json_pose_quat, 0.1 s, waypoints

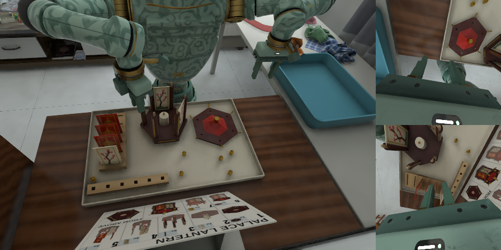R 539 -195 264, -1 2 -100, 88 47 0, 20. L 438 255 249, 0 1 -100, -9 -100 -1, 52. Base. Camera 954 -164 721, -57 17 -80, 20 98 7
{"right": {"position": [0.539, -0.195, 0.264], "rotation": [0.007, -0.513, -0.858, -0.006], "gripper": 0.020}, "left": {"position": [0.438, 0.255, 0.249], "rotation": [0.004, -0.999, 0.044, -0.001], "gripper": 0.052}, "base": [0.000, 0.000, 0.000]}

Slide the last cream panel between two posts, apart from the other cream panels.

{"right": {"position": [0.567, -0.253, 0.241], "rotation": [0.005, -0.617, -0.787, -0.003]}, "left": {"position": [0.438, 0.254, 0.249], "rotation": [0.005, -0.999, 0.044, -0.005]}}
